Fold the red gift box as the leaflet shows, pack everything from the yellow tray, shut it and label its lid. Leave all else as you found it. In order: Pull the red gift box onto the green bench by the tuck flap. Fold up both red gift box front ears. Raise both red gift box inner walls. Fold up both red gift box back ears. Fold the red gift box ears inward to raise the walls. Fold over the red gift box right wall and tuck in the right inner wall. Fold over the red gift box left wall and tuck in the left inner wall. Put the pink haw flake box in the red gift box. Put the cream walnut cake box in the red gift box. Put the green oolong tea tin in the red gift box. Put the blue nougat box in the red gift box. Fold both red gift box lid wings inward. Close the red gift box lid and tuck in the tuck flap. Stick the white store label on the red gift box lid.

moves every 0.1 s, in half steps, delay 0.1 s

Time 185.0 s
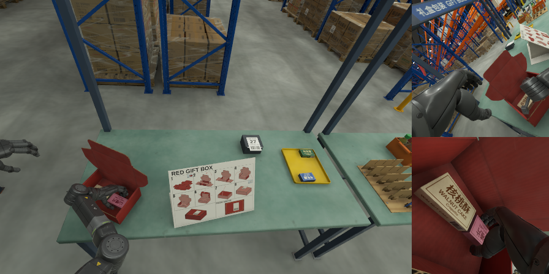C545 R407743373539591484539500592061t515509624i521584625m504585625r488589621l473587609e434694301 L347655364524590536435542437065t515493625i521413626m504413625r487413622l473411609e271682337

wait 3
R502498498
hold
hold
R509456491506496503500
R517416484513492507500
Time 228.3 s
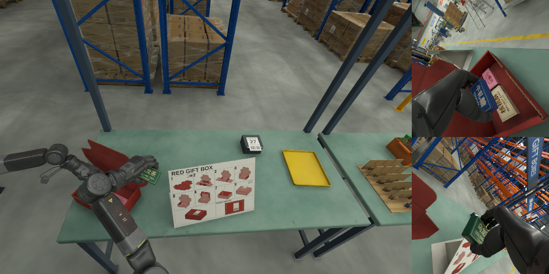C545 R455661363539588528535458584051t515512624i521578625m504578625r488578622l473575609e474667278 L386717381508598519408500539082t515501625i521400626m504407626r487407622l472406607e289669354

L500496500
hold
hold
hold
L498538500
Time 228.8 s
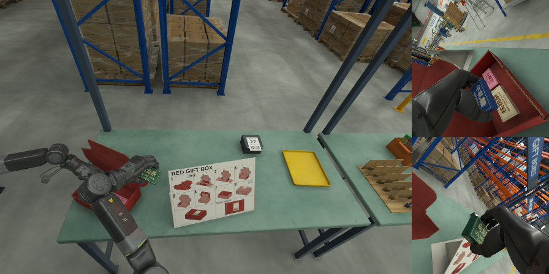C545 R455661363539588528535458584051t515512624i521578625m504578625r488578622l473575609e474667278 L386717381508598519408500539082t515501625i521400626m504407626r487407622l472406607e290669354

L498576500
L498584500
L500562500
L500542498
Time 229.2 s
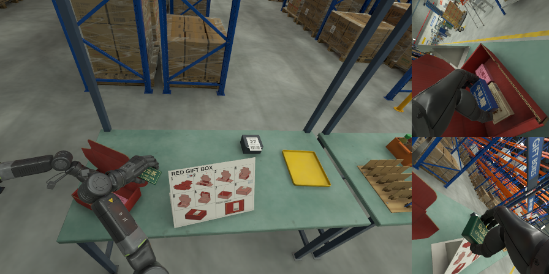C545 R455661364539588528535458584051t515512624i521578625m504578625r488578622l473575609e474667278 L386730381508598519408500539082t515501625i521400626m504407626r487408622l472406607e291675353

L498530496t499489501m500505500e506510497
L498516498t500496500i500501500m500502500r500501500
Lt500501500i500499500m500499500r500499500
Li500498499m500498500r500498500l500499499
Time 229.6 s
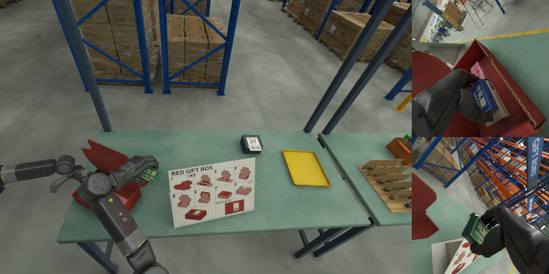C545 R455661363539588528535458584051t515512624i521578625m504578625r488578622l473575609e474667278 L386736381508598520408500539084t515503624i521401626m504407626r487408622l472406607e292678352

Lt500500501m500497500r500497500l500498499
Lt500501501m500497500r500497500l500497499
Lt500505500i500497499m500493500r500492500l500493497
Lt501506499i500494499m500490500r500491500l499490495
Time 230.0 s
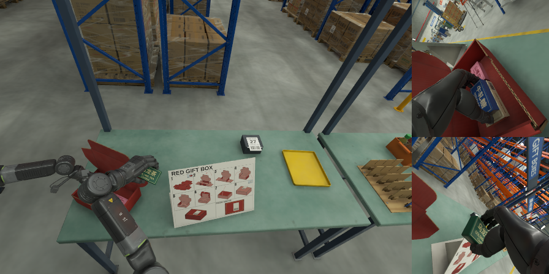C545 R455661363539588528535458584051t515512624i521578625m504578625r488578622l473575609e474667278 L386736381508598519408500539090t514507624i521401626m504404626r487404622l473404607e292678352

Lt501505498i500492497r500492499
Lt501502499m500496499
Li500498499
Lt500499501
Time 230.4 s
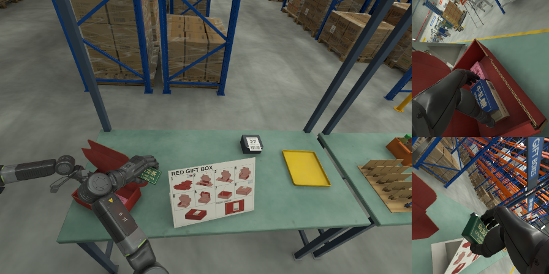C545 R455661364539588528535458584051t515512624i521578625m504578625r488578622l473575609e474667278 L386736381508598519408500539096t516512623i521394624m504395625r487395622l472396602e292678352

hold
hold
R470524505492500501500 L498470498i500501501
R445554511484502500500t498519498i501490499 L496442498502502498500t500497501i500503502m500503500r500502500l500502501
R429572517480502500500 L492428501509508493500
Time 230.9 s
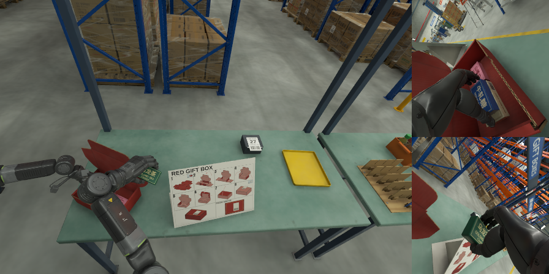C545 R453663364539588526535460584051t515512624i521578625m504578625r488578622l473575609e473667279 L386734381508598519408500539096t515511623i521394624m504395625r487395622l472396602e291678352

R429574517480502500500 L484436504517516486500t500496501i500506501r500503500
R431576515482502500500 L475446512522520482500t500495500i500506500m500505500r500505500l500501501
R429578515482502500500t501519497r500496499 L464454520524520480500t499493500i500507500m500508500r500508500l500503502
R429578515482502500500e452524545 L455462529524520482500t499496500m500505500r500505500l501506503
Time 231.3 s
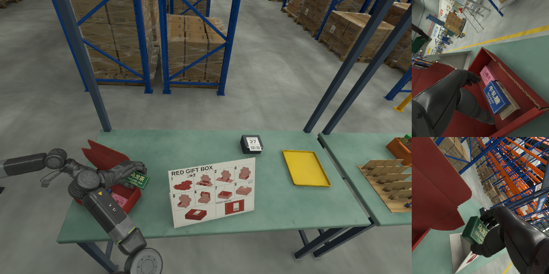C545 R439679367539591513536472589051t514512625i522578625m504578625r488578622l473575609e465672289 L384721383518594528412503548091t516506625i521401626m504399625r487399622l472398603e285674352

R431576515480502500500 L451468535524520482500t500494500i500507500m500507500r500506500l501508504
R431576517482502500500 L447470535522520482500t500490500i500505500r500505500l501509504
R431578517482502500500 L447470535522520480500t500489500i500506500m500507500r500507500l500509503e452508485
R431578515482502500500 L449470535524520480500t500489500i501509500m500510500r500511500l500511502
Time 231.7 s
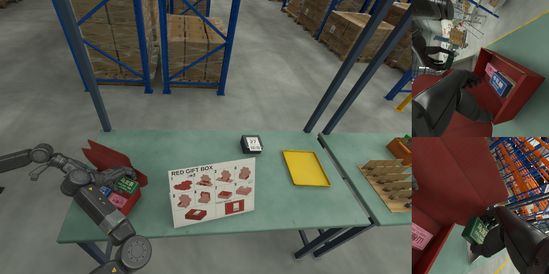C545 R425695370539592500538484591051t515512624i522578625m504578625r488578622l473575609e454678298 L375714390535585540420505560074t515498625i520409625m504407625r487407622l473407608e274676349

R435576514482502502500 L449470537524520482500t500499500i500502500m500501500r500507500l500504500
R441572512482500502500 L449470535524520482500t500494500i500504500m500502500r500506500l500502500
R451564511484500502500 L451472537524520482500t500498500i500504500m500504500l500501500
R470540505 L460476540524520482500t500497500m500505500r500503500l500502500
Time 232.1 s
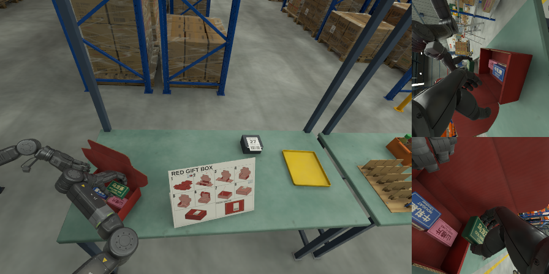C545 R412712373539591487539496592051t515512624i522578625m504578625r488578622l473575609e441684305 L365708398552571547430504572061t515490625i521415625m504413625r487416622l473415609e266678346

Re490500505 L474480539523518484500m500505500
R502498498500500500500 L488488523515512488500t500495500i500502500m500501500
L499494508t501489499i500506500m500502500
Lt500501500i500501500
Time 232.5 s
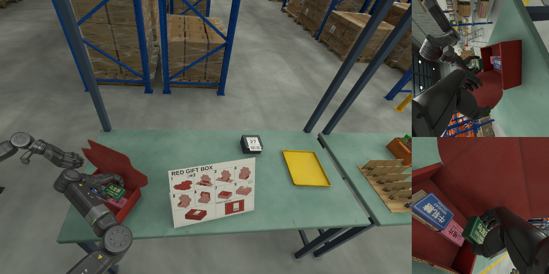C545 R408717374539591483539500592051t515512624i522578625m504578625r488578622l473575609e438685306 L359704405566557549440501580052t515486625i521419625m504418625r487419622l473417609e265680345

Li500499500
Li500497500
hold
Rt501519498
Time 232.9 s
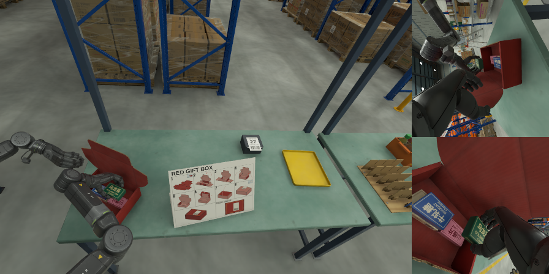C545 R408717373539590483539500592051t515512624i522578625m504578625r488578622l473575609e437685306 L359704406566557549440500580052t515486625i521420625m504419625r487419622l473417609e265681345

L504498496
hold
hold
hold
R500538496
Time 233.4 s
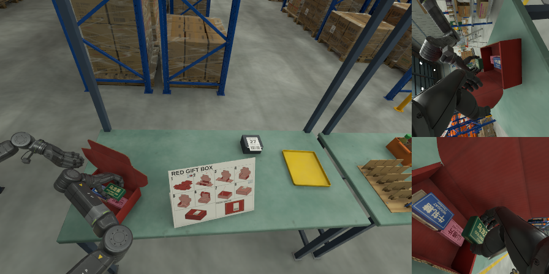C545 R408717374539591483539500592051t515512625i522578625m504578625r488578622l473575609e437685306 L359704406566557549440500580052t515487625i521420625m504419625r487419622l473417609e266681345

R500576496
R500584496
R502562498
R502544498
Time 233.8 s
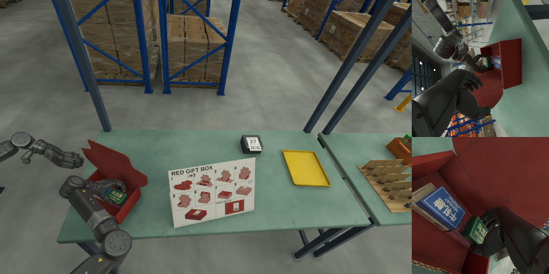C545 R408730373539590483539500592051t515512625i522578625m504578625r488578622l473575609e436691304 L359704406566557549440500580052t515487625i521420625m504419625r487419622l473417609e266681345

R502532498t500514499i499493499m500496500r500498500
R500516498t500505500i500498500m500499500r500499500
Rt500499500i500501500m500501500r500501500l500501500
Rt500499500i500501500m500502500r500501500l500502500
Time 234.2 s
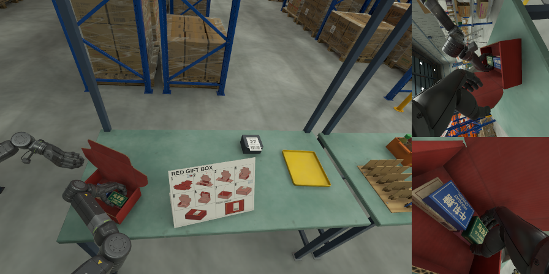C545 R408736373539590483539500592053t515511625i521578625m504579626r488578622l473575609e436694302 L359704406566557549440500580052t515487625i521420625m504419625r487419622l473417609e266681345

Rt500499500i500502500m500502500r500502500l500503500
Rt500498500i500502500m500503500r500503500l500503500
Rt500495500i500506500m500506500r500507500l500507500
Ri500507500m500507500r500508500l500510500
hold
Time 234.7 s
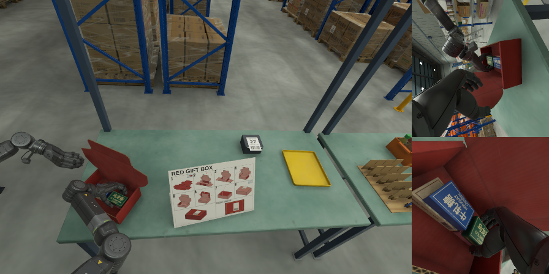C545 R408736373539590483539500592062t515507625i521584625m504584626r487584622l473582609e436694302 L359704406566557549440500580052t515487625i521420625m504419625r487419622l473417609e266681345

Rt500499500
Rl500501500
Rt500501500l500502500
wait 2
R507456493502484498500t500499500i499501500m500501500r500501500l499501500e528476499
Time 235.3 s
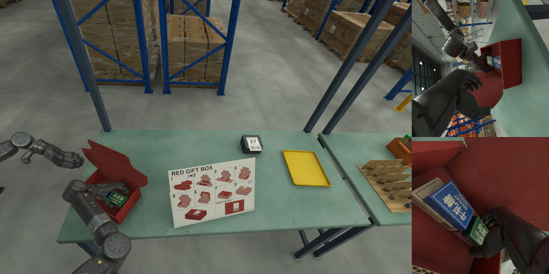C545 R408736373539590483539500592067t515506625i522587625m504588626r487588622l473590609e436694302 L359704406566557549440500580052t515487625i521420625m504419625r487419622l473417609e266681345

R513418491502470498500l499502499e550458495
R515420490502460498500i500501500
R513452491500460498500
R515470490500460498500l500499500
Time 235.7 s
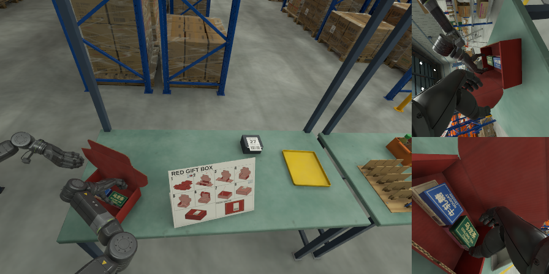C545 R410725373543590492522499598069t515505625i521588625m504589625r487589622l472590609e444688301 L359704406566557549440500580052t515487625i521420625m504419625r487419622l473417609e266680345

R517472490500460498500l501498501
R519472488500458496500
R519472488502458496500t500501500i500498500m500497500r500497500l500497501
R521472490502460498500t500503500i500496500m500496500r500496500
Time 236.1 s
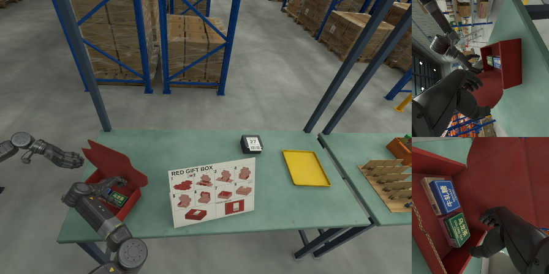C545 R413719372545589504493499600069t515505625i521588625m504589625r487589622l473590609e454685295 L359704406566557549440500580052t515487625i521420625m504419625r487419622l473417609e266681345

R523474488500460498500i500495500m500495500r500495500l499497500
R523474488500460498500t500503500i500495500m500495500r500495500l500497499
R523474490502460498500t500503500i500496500m500495500r500496500l500497499
R523474490502460498500t500503500i500497500m500497500e540470460
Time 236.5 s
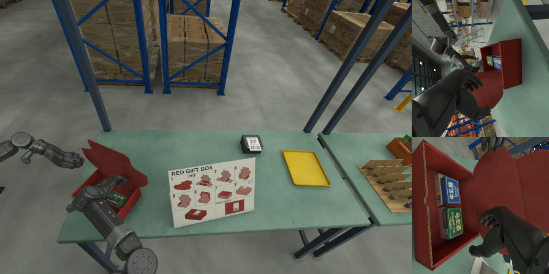C545 R417714370544588518464499593061t515507625i521583625m504583626r487584622l473585609e463681287 L359704406566557549440500580052t515487625i521420625m504419625r487419622l473417609e266681345

R523476490500460498500t500503500l500499500
R525478489500460498500t500504500
R525478491502460498500t500501500i500499500m500499500
R527482491506460495500t500507499i500496499m500498499
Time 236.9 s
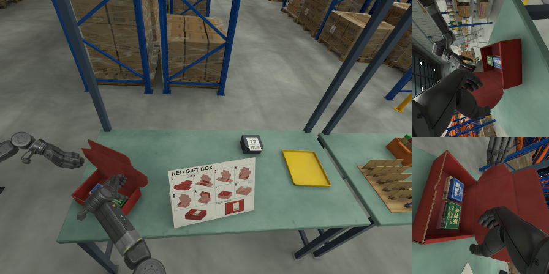C545 R422709369539587530439500579055t515511625i521580625m504581626r487581622l473583609e471675279 L359704406566557549440500580052t515487625i521420625m504419625r487419622l473417609e266681345

R525484491510462495500t500501500i500499500m500499500
R525488491514462495500i500501500m500501500
R525490491516464494500
R525492493518464494500
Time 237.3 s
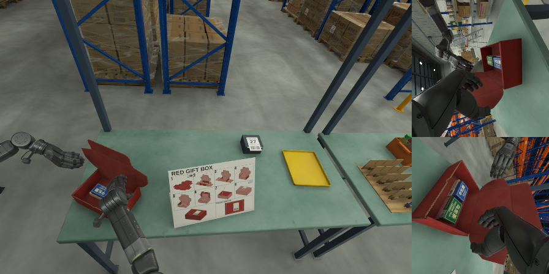C545 R426706368531583545420498559051t515514625i521579625m504580625r487581622l473583609e476672270 L359704406566557549440500580052t515487625i521420625m504419625r487419622l473417609e266681345

R525494493518464494500
R527496493517462492500
R527498493517464492500
R528496495520464494500
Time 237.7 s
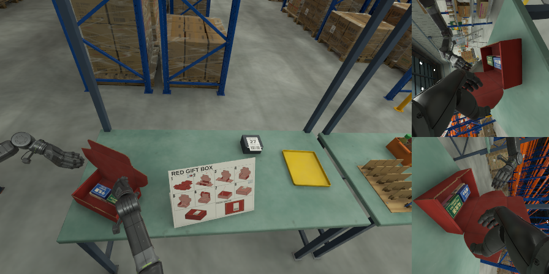C545 R432705368520576562407495536052t515513625i521580625m504581625r487581622l473583609e479671262 L359704405566557549440500580052t515487625i521420625m504419625r487419622l473417609e266681345

R528496495520464494500
R528496497520464494500
R526496499517462492500
R525496508517462492500
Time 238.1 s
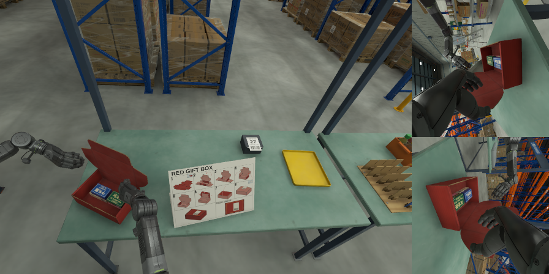C545 R437704368506566575401496511052t515513625i521580625m504581625r487581622l473583609e480673257 L359704405566557549440500580052t515487625i521420625m504419625r487419622l473417609e266681345

R523496514518464494500
R515498513512478497500
R505498506506492497500
hold
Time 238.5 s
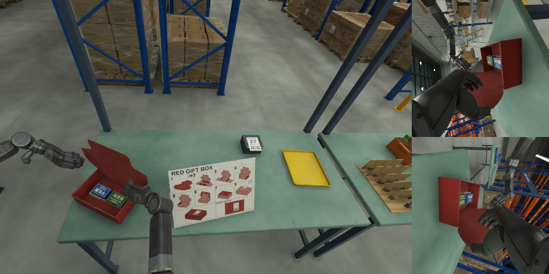C545 R441704370490558581401499488052t515513625i521580625m504581625r487581622l473583609e478678260 L359704406566557549440500580052t515487625i521420625m504419625r487419622l473417609e266681345

hold
hold
B496500502
B487501509
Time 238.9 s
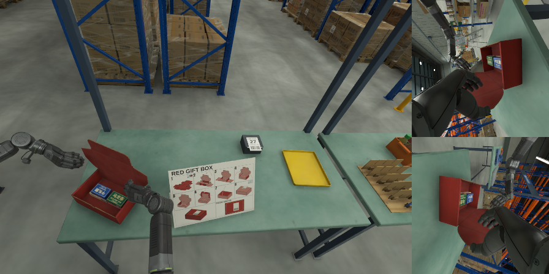C545 R441704370490557581401500488052t515513625i521580625m504581625r487581622l473583609e478678260 L359704405566557549440500580052t515487625i521420625m504419625r487419622l473417609e266680345

B478502514
B479503513
B489502507
hold
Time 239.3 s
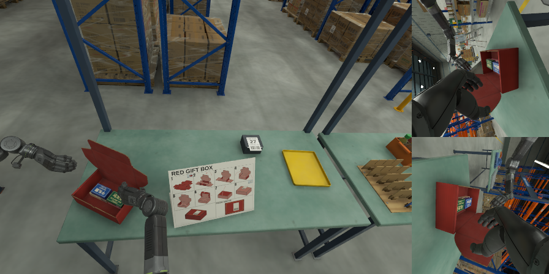C545 R434703366487557581401500485052t515513625i521580625m504581625r487581622l473583609e475678257 L351703398564557551437500578052t515487625i521420625m504419625r487419622l473417609e259680335

hold
hold
hold
R497492490
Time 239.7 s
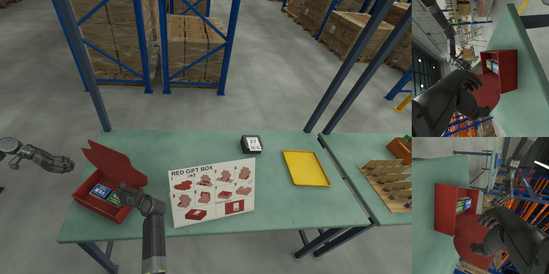C545 R434704368487557581401500484052t515513625i521580625m504581625r487581622l473583609e474678258 L351704399564557551437500578052t515487625i521420625m504419625r487419622l473417609e259681335

hold
hold
hold
hold
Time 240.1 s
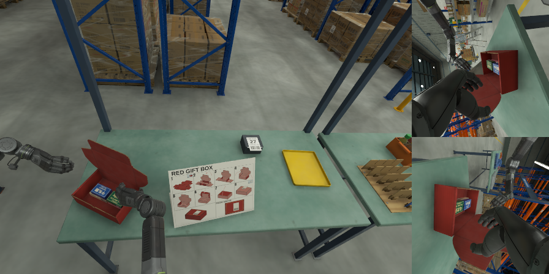C545 R434703366487557581401500484052t515513625i521580625m504581625r487581622l473583609e475678258 L350703398564557552437500578052t515487625i521420625m504419625r487419622l473417609e259680335

hold
R528496521500504500500 L533496529500504500500
R553496549500508500500 L564496560500508500500
R549498570500506500500 L580498575
